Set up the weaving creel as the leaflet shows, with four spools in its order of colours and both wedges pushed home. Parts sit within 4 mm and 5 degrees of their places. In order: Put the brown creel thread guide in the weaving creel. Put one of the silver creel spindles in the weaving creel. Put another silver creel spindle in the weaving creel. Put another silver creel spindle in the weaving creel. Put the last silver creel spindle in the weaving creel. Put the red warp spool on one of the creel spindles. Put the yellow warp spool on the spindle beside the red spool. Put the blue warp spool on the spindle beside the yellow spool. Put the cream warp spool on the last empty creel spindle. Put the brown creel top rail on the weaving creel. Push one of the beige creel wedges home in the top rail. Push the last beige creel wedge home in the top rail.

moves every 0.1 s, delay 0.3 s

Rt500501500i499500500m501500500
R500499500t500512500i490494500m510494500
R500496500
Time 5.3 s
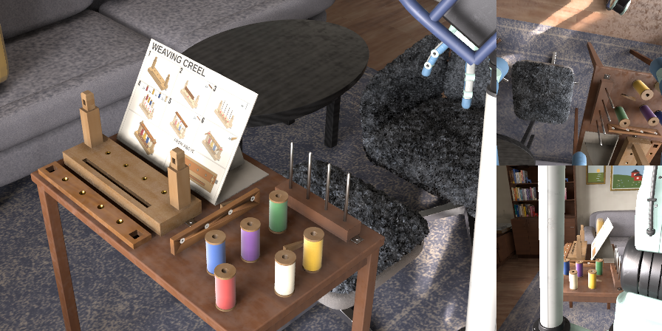C536 R608706607501600500408501462142t500418647i571541647m429541647e634631525

R500496500t500510499i491495499m509495499
Rt500507499i491495499m509495499
Rt500506500i490495500m510495500
Rt500506500i490494500m510494500
Rt500506500i489494500m511494500
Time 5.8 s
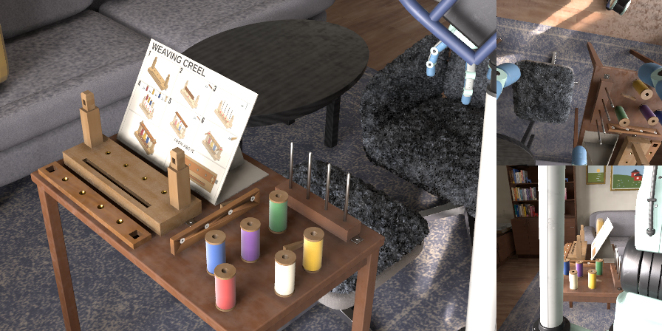C536 R608705607501600500408501462126t500429647i561535647m439535647e634631525

Rt500507500i490494500m510494500
Rt500508500i490494500m510494500
Rt500508500i496497500m504497500
Rt500509500i496497500m504497500
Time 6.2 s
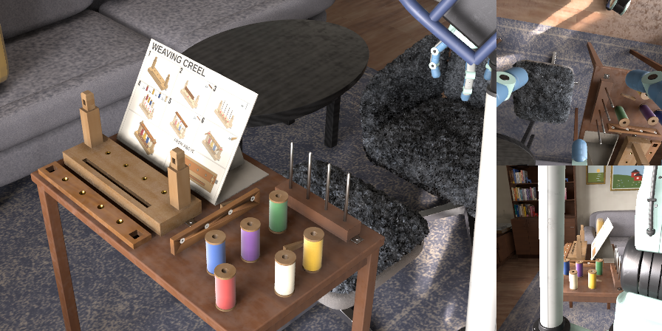C536 R608705607501600500408501462101t500438646i549528647m451528647e634631525

Rt500509500i496498500m504498500
Rt500505500 B500501500
Rt500505500i491495499m509495499 B499503499
Rt500504500i499499500m501499500 B498505498
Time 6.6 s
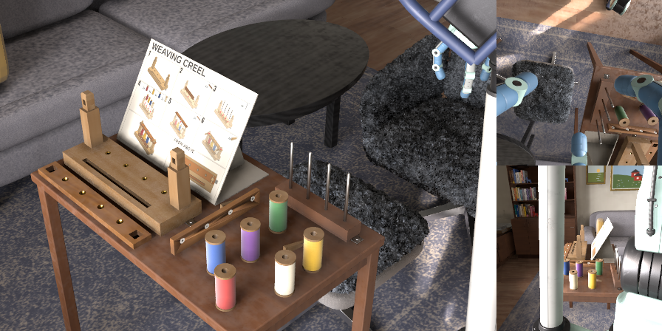C536 R608705607501600500408501462082t500448646i541523647m459523647e634631525

Rt500507499i492496498m508496498 B498507497
Rt500502500i503502500m497502500 B498509497
B497511496
B496514495
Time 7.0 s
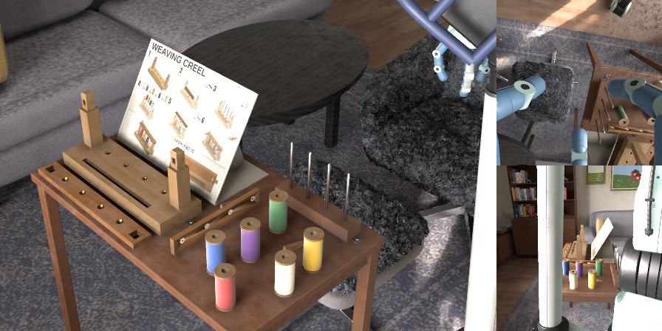C536 R607705607500600500407501462068t500454647i535520646m465520646e633631524

B495516495
B495517494
B495518493
B494521492
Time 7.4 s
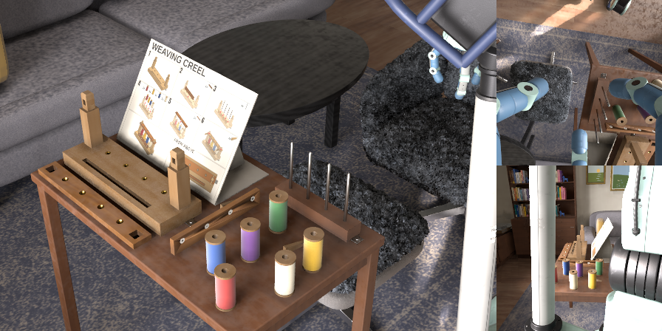C536 R605705604500600500407501463068t500457646i536521646m464521646e629631521

B493522492
B493524492
B493526491
B492528490
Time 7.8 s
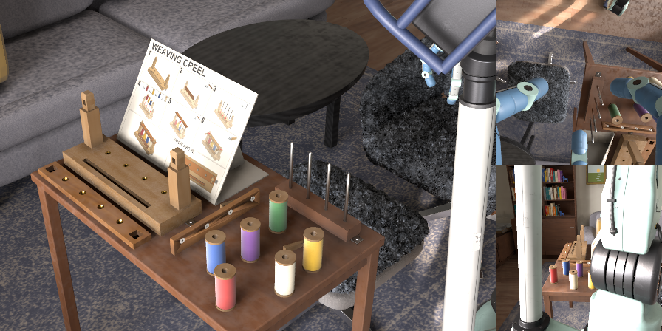C536 R599705599500600500406500465070t500457646i537522646m463522646e622631516

B492529489
B491531489
B491532489
B490533488
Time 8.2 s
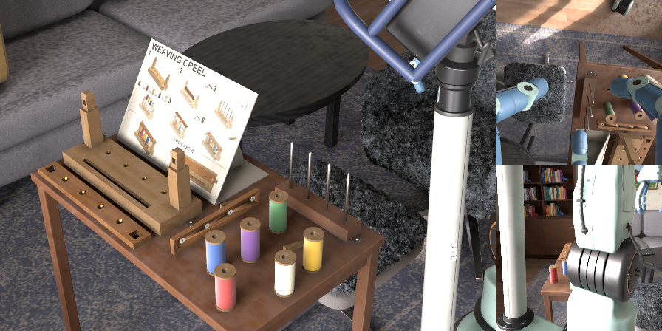C536 R592705593500600500405501468070t500457646i537522646m463522646e613631509

B490534487
B490536487
B490537487
B490537487
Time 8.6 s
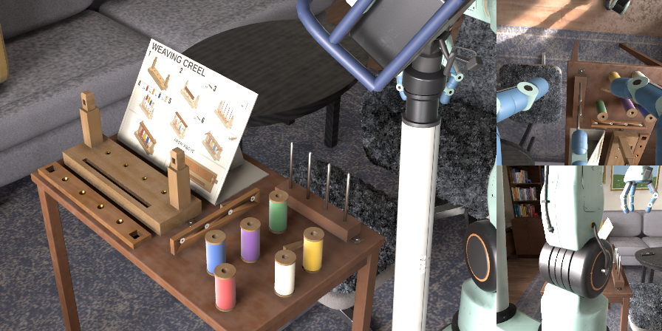C536 R583705585501600500404501471070t500457646i537522646m463522646e601631501

B489538486
B489538487
B489538487
B489540486
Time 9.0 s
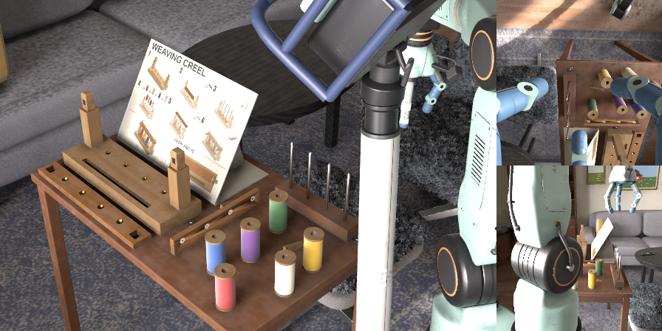C536 R572705577500600500403501475070t500457646i537522646m463522646e586631492

B489540485
B489540485
B489540486
B489540486
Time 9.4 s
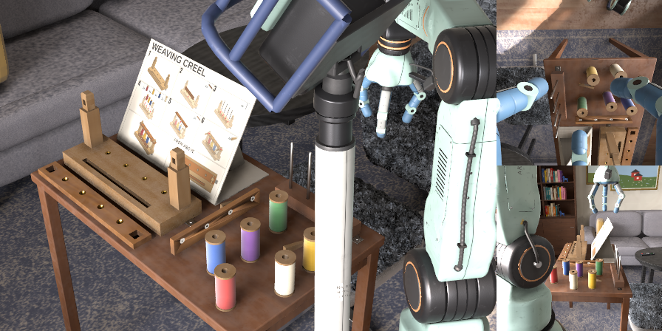C536 R560705569500600500402501479070t500457646i537522646m463522646e571631483

B488541485
B488540485
B489539486
B489539486
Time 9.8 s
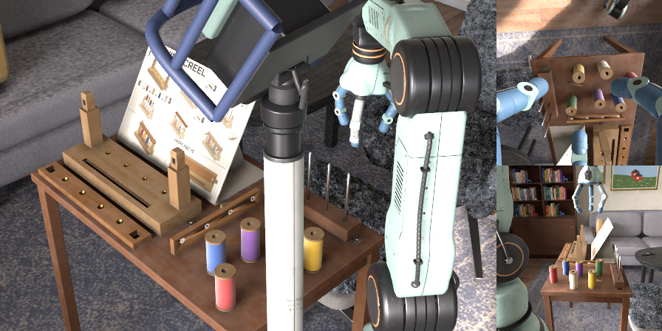C536 R548705561500600500401500484070t500457646i537522646m463522646e555631475

R501500501 B489539486
B490538487
B490537487
B490536487
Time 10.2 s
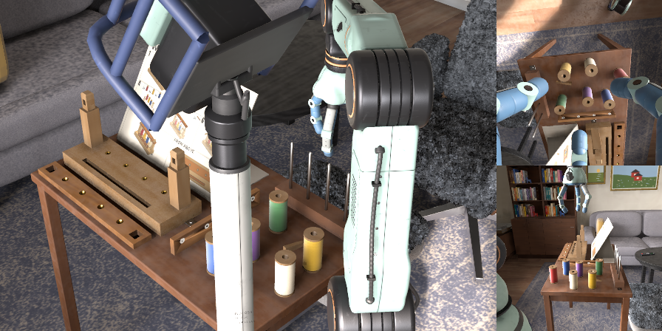C536 R537705554501600500401501487070t500457646i537522646m463522646e538631467

B490535487
B490535488
B490534488
B491532488
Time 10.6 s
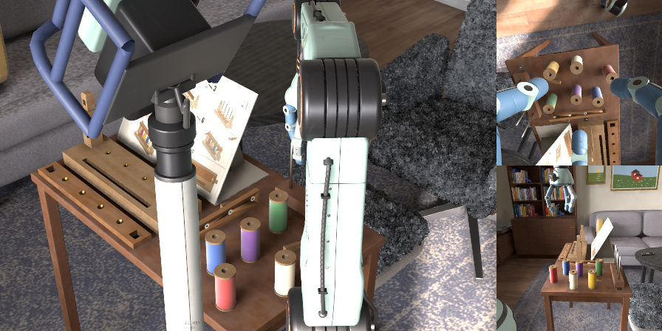C536 R523705547501600500400501492070t500457646i537522646m463522646e522631461

B491531489
B492529490
B492528490
B492526490
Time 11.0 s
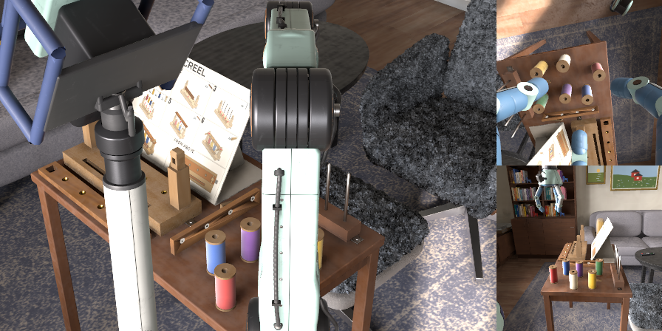C536 R511705541501600500400501496070t500457646i537522646m463522646e508631455

B493525491
B494523492
B494521493
B494519493
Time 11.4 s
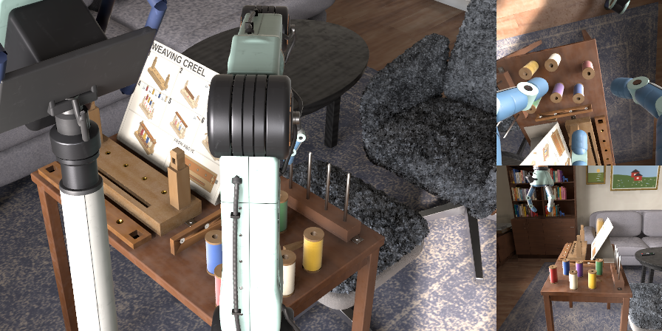C536 R501705537501600500400501499070t500457646i537522646m463522646e495631451

B495518493
B495516494
B496514495
B497511496
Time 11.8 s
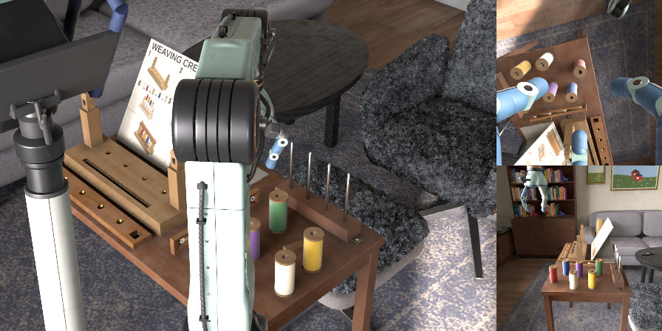C536 R494705534501600500400501501070t500457646i537522646m463522646e486631448

B497509497
B498508497
B498506498
B499504499
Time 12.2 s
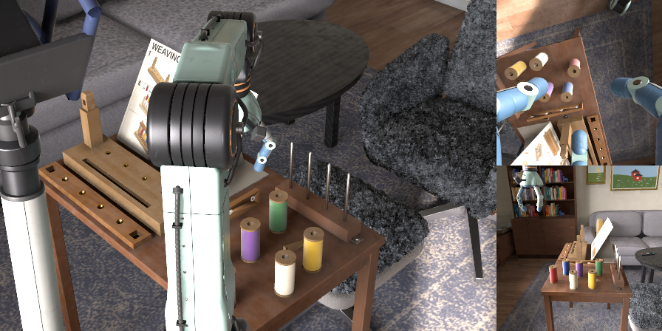C536 R489705532501600500400501503070t500457646i537522646m463522646e479631447

hold
B501501498
B502504495
B504508491
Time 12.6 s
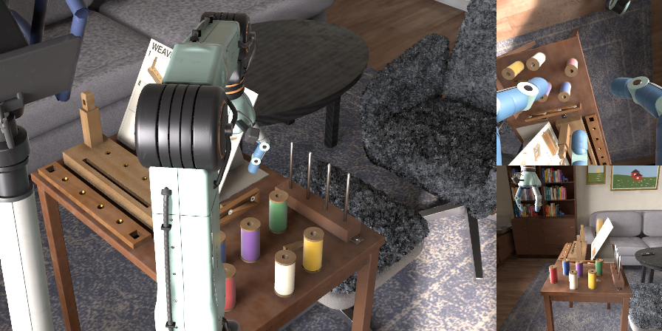C536 R487705532501600500400501503070t500457646i537522646m463522646e477631446

B506511487
B508514483
B510518479
B512521476
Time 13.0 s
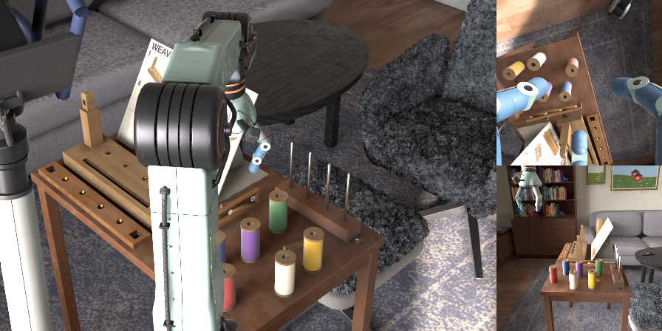C536 R487705532500600500400500505070t500457646i537522646m463522646e475631447

B514523473
B515526469
B516528466
B518529464
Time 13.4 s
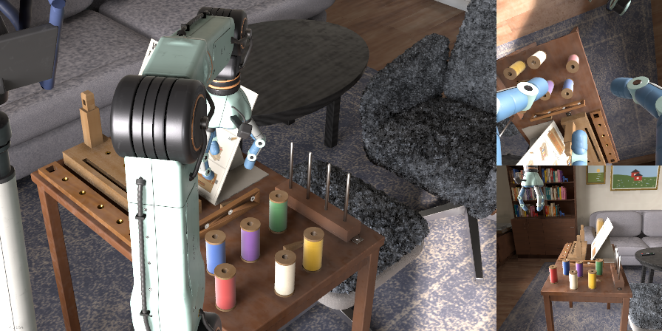C536 R485705536501600500401501511070t500457646i537522646m463522646e468631452

B519531462
B520533461
B521535458
B521535457
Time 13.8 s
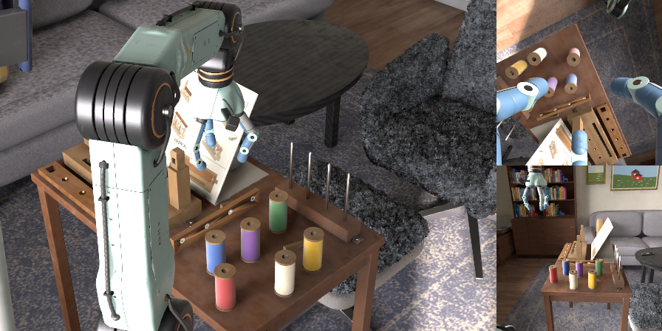C536 R482705543501600500402500521070t500457646i537522646m463522646e457631461

B522536456
B523538455
B523538454
B523538454
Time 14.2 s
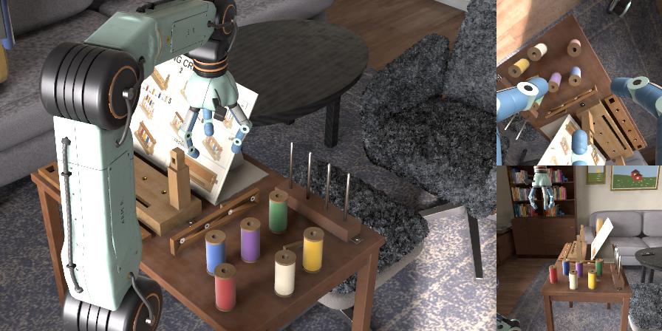C536 R480705552501600500406501533070t500457646i537522646m463522646e444631473

B523538454
B522536456
B522536456
B521535458
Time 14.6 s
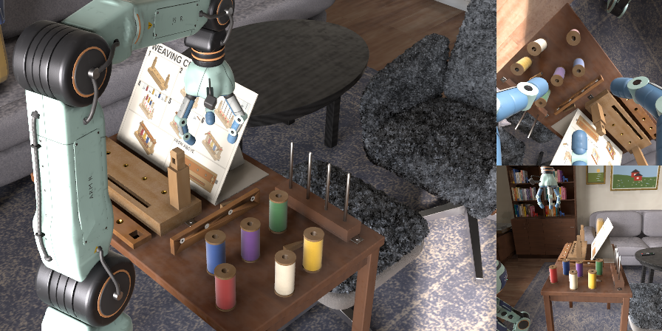C536 R479705561501600500411500546070t500457646i537522646m463522646e432631489

B520534459
B519531462
B518529465
B517528467
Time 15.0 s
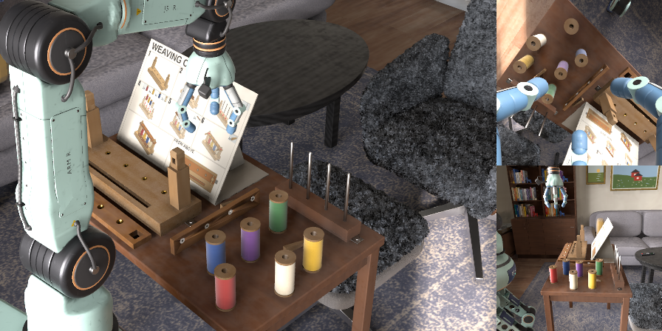C536 R479705571500600500418500558070t500457646i537522646m463522646e423631505

B515526469
B513523472
B511520476
B510518479
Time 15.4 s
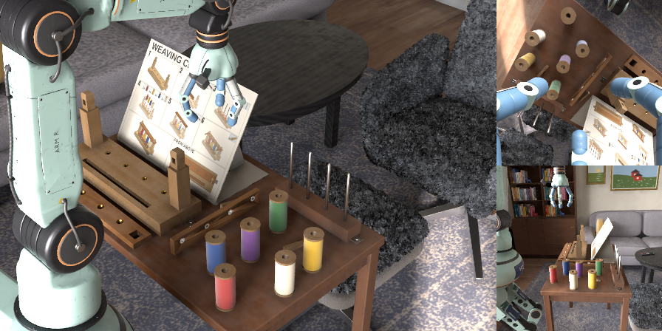C536 R480705578500600500425500567070t500457646i537522646m463522646e418631519

B508515483
B507511486
B505508491
B503505495
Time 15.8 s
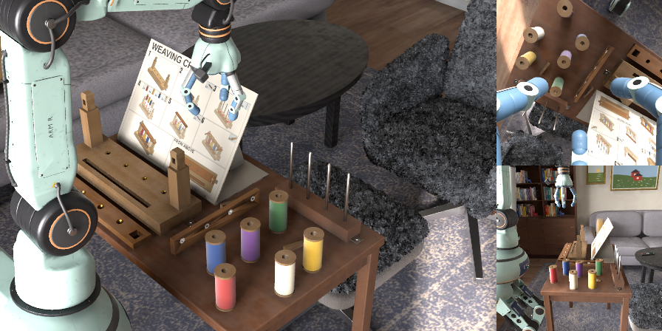C536 R481705584500600500431501572070t500457646i537522646m463522646e414631529

hold
hold
hold
hold
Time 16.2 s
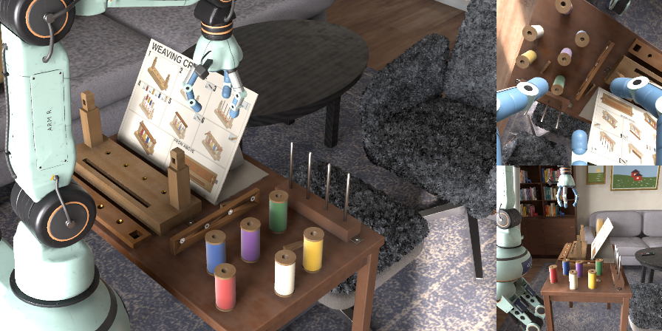C536 R482705586500600500433501574070t500457646i537522646m463522646e413631534

hold
R500493501
R500489503
R498505509
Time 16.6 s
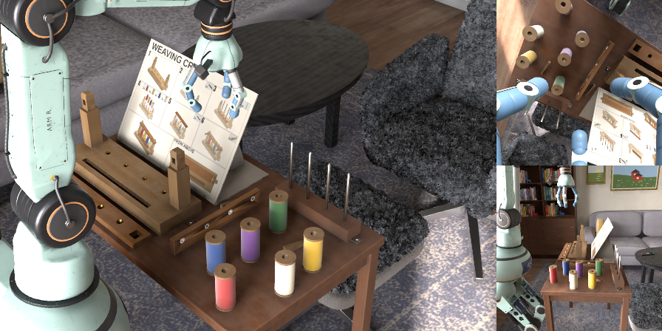C536 R482705586501600500433501574070t500457646i537522646m463522646e413631534

R497528514
R498541518
R498547519
R497548518
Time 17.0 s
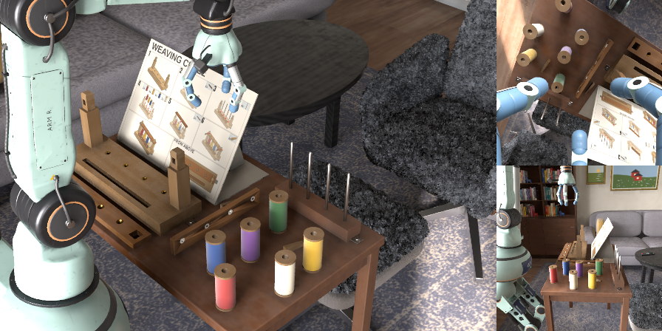C536 R482704588501600500433501574070t500457646i537522646m463522646e414631534

R496549518
R497548518501499500500
R497548518
R497549518
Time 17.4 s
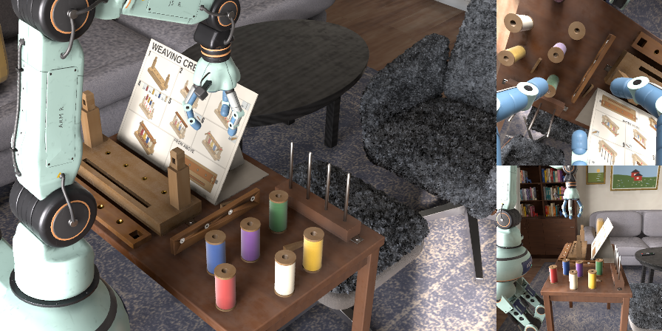C536 R480724596500600499433501574070t500457646i537522646m463522646e421632540

R497549519
R498548518
R498549518
R498549518500500500500
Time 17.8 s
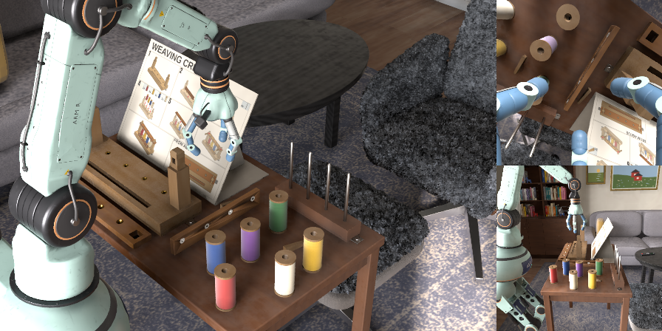C536 R479746604500600499432500573070t500457646i537522646m463522646e430636550

R497548518
R498546515
R499541510
R499530504
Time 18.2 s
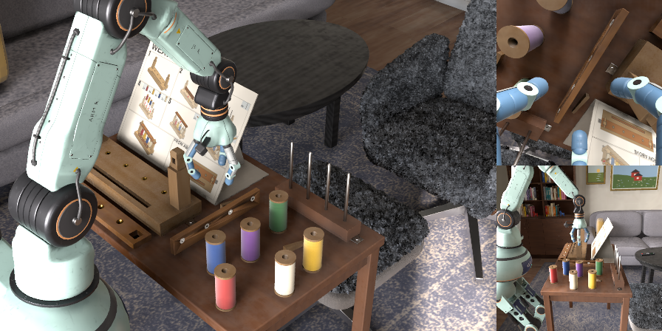C536 R478767612500600499432501573070t500457646i537522646m463522646e440644564

R500519500
R500509499
R500503500
hold
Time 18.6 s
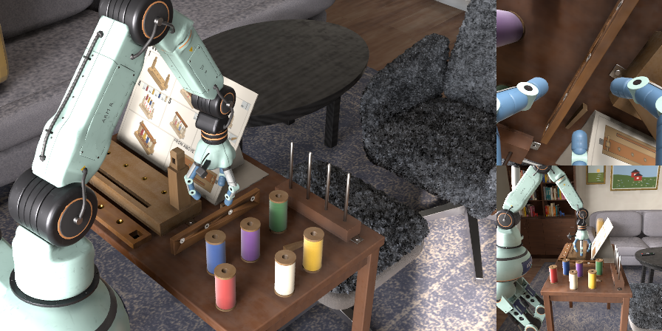C536 R477785617500600499432500573070t500457646i537522646m463522646e447653575

hold
R500506501501499499500
R501514503
R501520504
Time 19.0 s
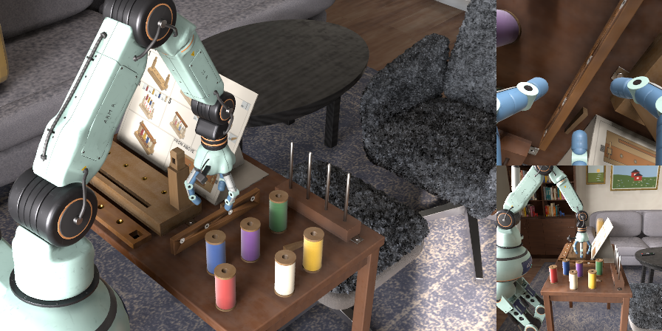C536 R477787617500600499432500573070t500457646i537522646m463522646e448654576

R501523504501499500500
R500522502
R500518500
R501515499500500499500
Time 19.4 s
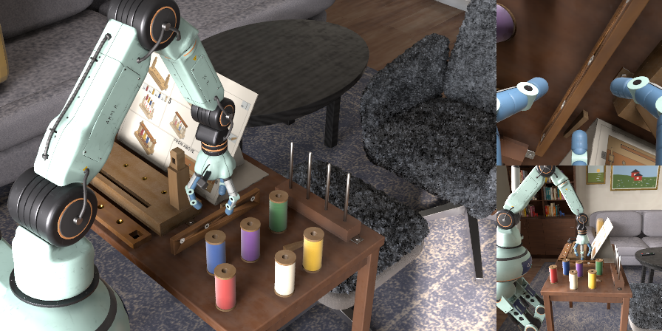C536 R477793618501600500431500573070t500457646i537522646m463522646e450657579

R502511498
R501505499
hold
hold
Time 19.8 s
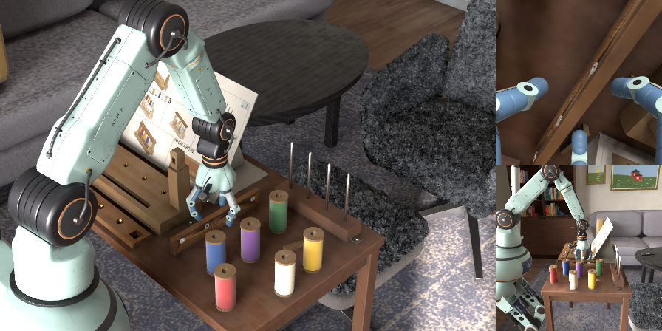C536 R477801619501600501430500572070t500457646i537522646m463522646e453663583

R500500500t500512501i491494500m509494500
Rt500508504
Rt500508503
Rt500509502
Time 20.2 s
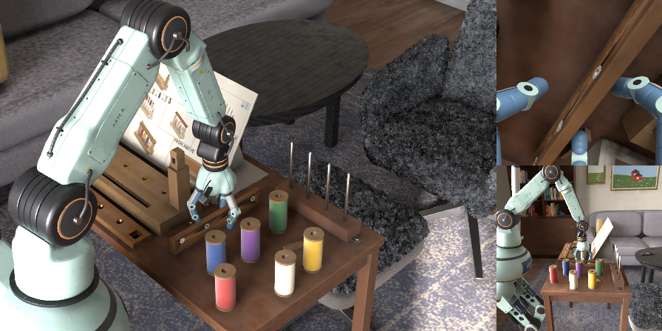C536 R478803618501600501430500572069t500457647i537522646m463522646e454663584

Rt500513500
Rt500514499
Rt500515497
Rt500516496
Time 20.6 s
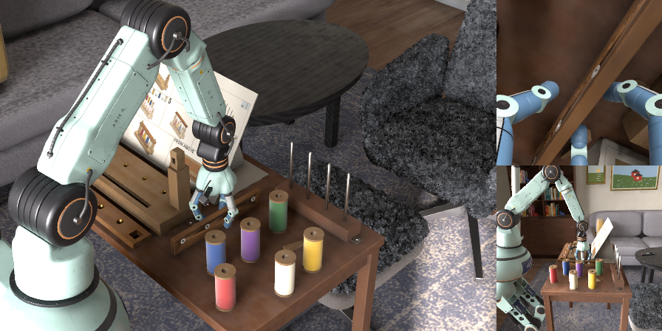C536 R478803618501600501430500572047t500470650i528516646m472516646e454663584

Rt500512497
Rt500508498
Rt500510497i499499501m501499501
Rt500512495i499498501
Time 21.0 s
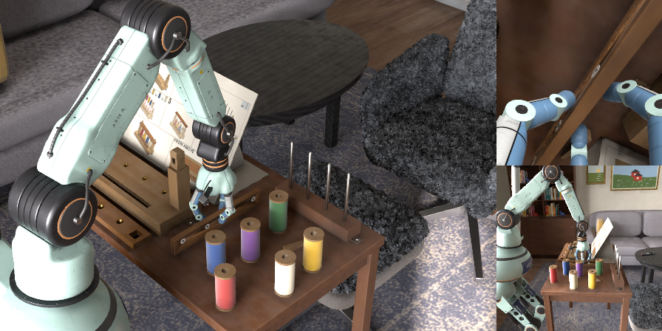C536 R478803618501600501430500572035t500489647i528516646m472516646e454663584

R500499500t500514493i499496501m501496501
R500493500t500513492i498493500m501493500
R500484500t500512492i498489498m502490498
R500472500t500510492i498486497m502487497
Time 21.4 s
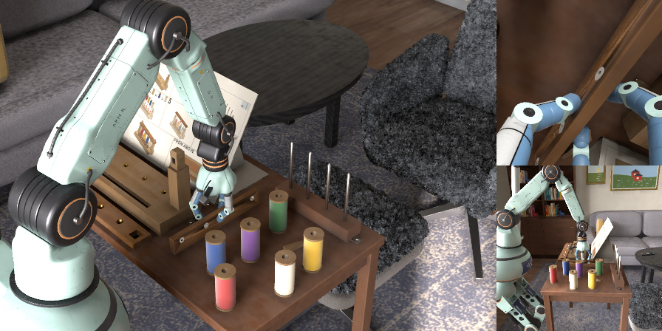C536 R478802618501600501430500572034t500493647i528519648m472519647e454663583

R500462500
R500456500500503500500
R500454500500507501500
R500450500500512501500
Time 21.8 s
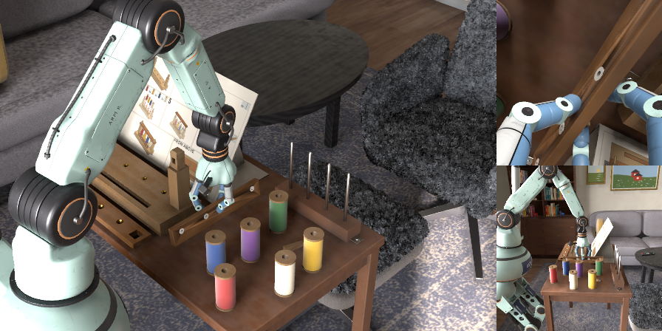C536 R478793618501600501430500572033t500493646i528517648m472518647e451659580

R499448500500515500500
R495448501499517501500
R490451501499518501500
R482458501500518501500
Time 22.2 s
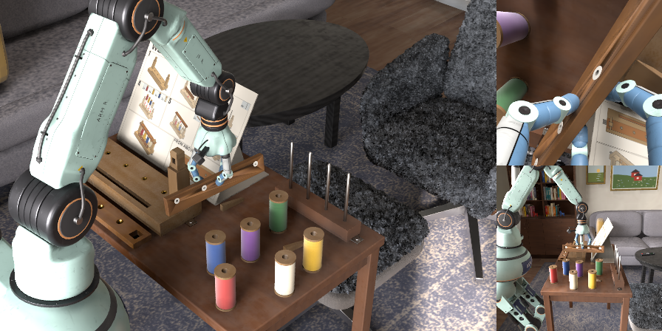C536 R478772618501600501441500581033t500492645i528516647m472517647e443648570

R474467501500518501500
R469479500500519501500
R467490501500519500500
R462500501499519501500
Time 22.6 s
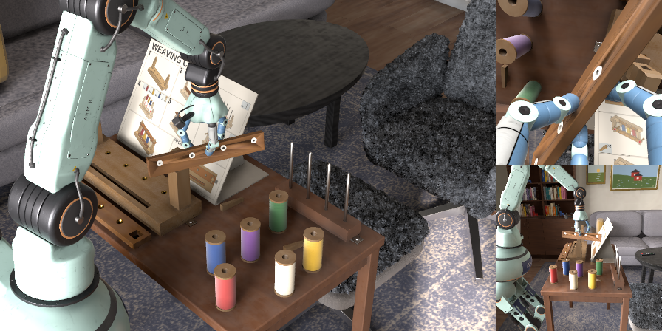C536 R472752618501600501465499594033t500492645i528516647m472517647e434639559

R455506501500519501500
R452512500500517501500
R450516500500516501500
R450519502500517501500
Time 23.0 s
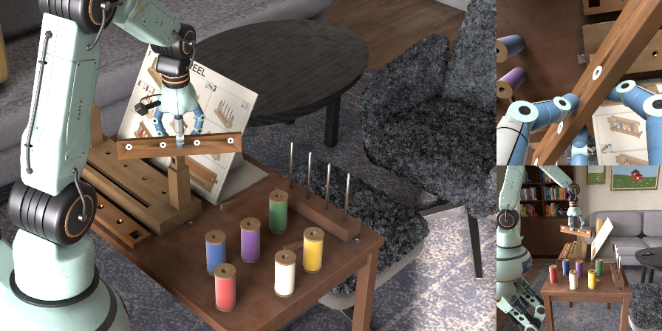C536 R456749618501600500493500600033t500492645i528516647m472517647e427636554

R452520504500517501500
R456519510500517501500
R462518519501518501500
R468519530501518501500
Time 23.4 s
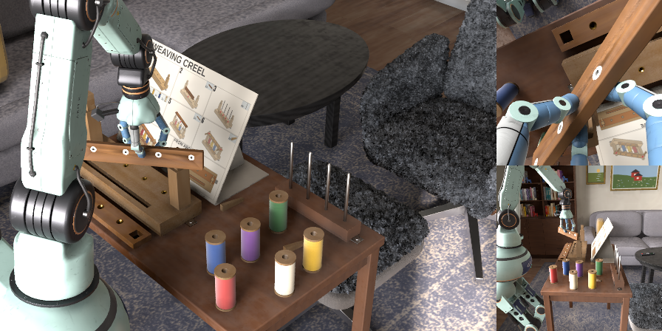C536 R434756619501600500519499598033t500492645i528516647m472517647e423635554

R474518540500516501500
R481517547500516501500
R487516549501516501500
R491519545501516501500
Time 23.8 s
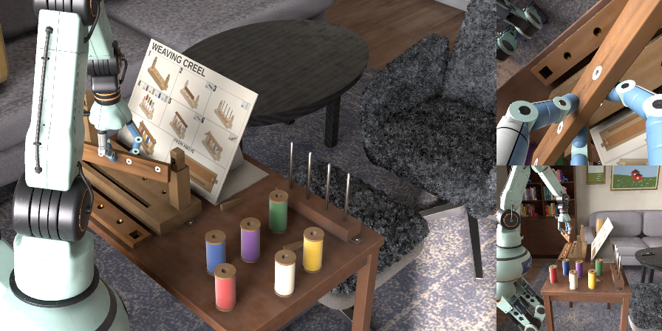C536 R418764628501600500545499589033t500492645i528516647m472517647e420639565

R493524538501515501500
R496532524501512501500
R499537511501509500500
R500531504501505500500
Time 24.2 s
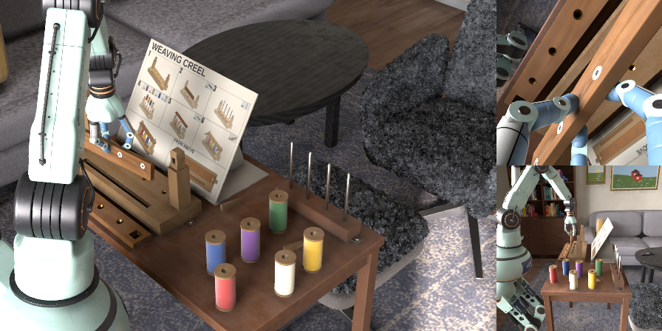C536 R412772648500600500565500576033t500492645i528516647m472517647e418649583

R500521501
R501510500
hold
R500499500501500500500
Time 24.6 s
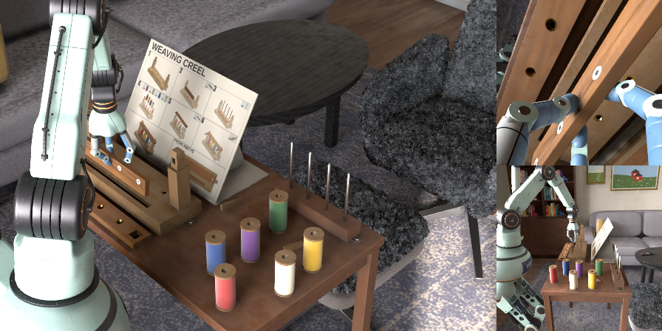C536 R410785653500600500573500568033t500492645i528516647m472517647e417658594

hold
hold
R500506498501500499500
R500511497502500499500
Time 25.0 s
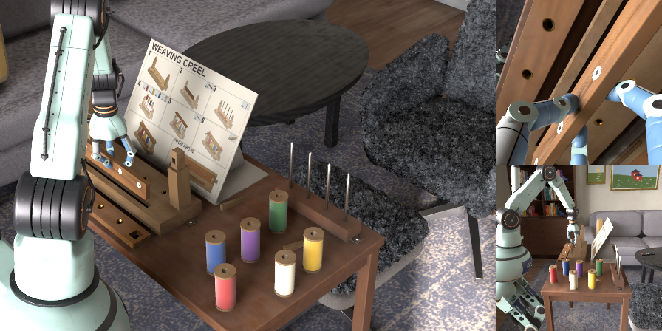C536 R411788653500600501573499568033t500492645i528516647m472517647e417659596

R500511498502500499500
R501507499
R501504500
R501502501
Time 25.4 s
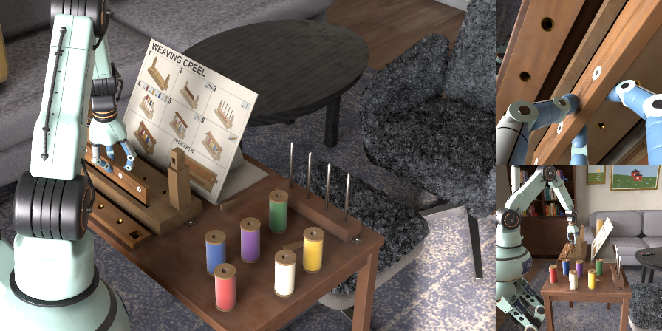C536 R411791652501600503573497568033t500492645i528516647m472517647e417660596

R501501500501500499500
R501501499502500498500
R501501497503500497500
R500501496504500496500
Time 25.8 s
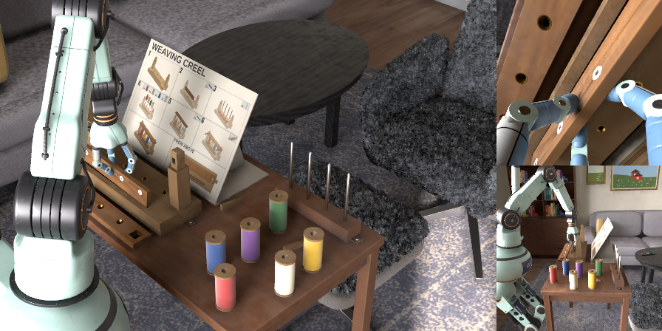C536 R411793652501600504573497568033t500492645i528516647m472516647e417661597

R499501497503500496500
R498502499501500496500
R498504499500500497500
R498505499500500498500
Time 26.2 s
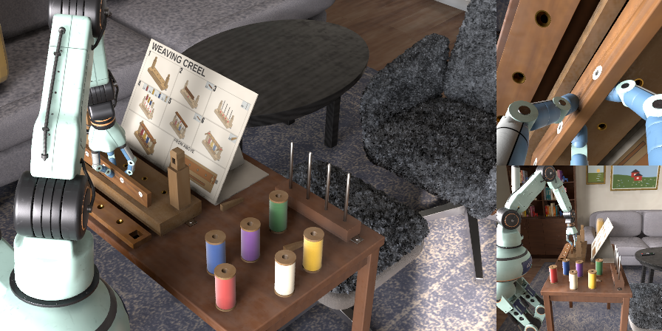C536 R411793651506599508573490568033t500491645i528516647m472516647e416660596

R499505500500500498500
R499505501
hold
hold
